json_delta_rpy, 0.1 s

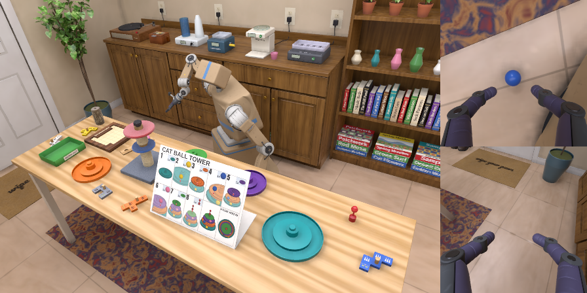R 416 -507 554, 62 -38 -69, -49 -87 3, 60, tips 0 -38 146, 0 38 146. L 53 371 75, 0 0 -100, 34 -94 0, 54, tips 0 36 146, 0 -35 147. Base. Camera 651 1824 1754, -22 -79 -58, -94 32 -8

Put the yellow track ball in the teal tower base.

{"left": {"position": {"x": -0.1, "y": -0.4, "z": -10.9}, "grip": 0.43}}
